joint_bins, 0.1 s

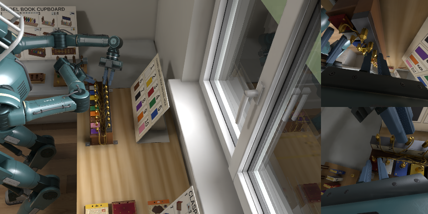R joints 82 -9 -98 92 -143 82 -88, 448 176 100, 67 21 -71, 28 -96 -1, 17. L joints 70 27 -59 64 104 -99 -86, 519 113 123, -33 -54 -77, 85 -53 1, 17. Torso joints 295. Base. Camera 264 -1298 1349, 27 67 -69, 95 -29 8

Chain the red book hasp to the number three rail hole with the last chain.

134 130 134 138 134 136 129 72 136 128 128 128 125 121 121 74 128 128 128 128
